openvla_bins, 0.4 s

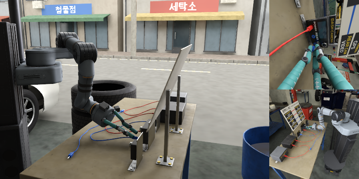R -7 192 1003, 79 46 -40, 55 -82 16, 14. Base. Camera 461, 1 -97 -23

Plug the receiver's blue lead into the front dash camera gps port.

141 129 124 128 128 126 1 128 128 128
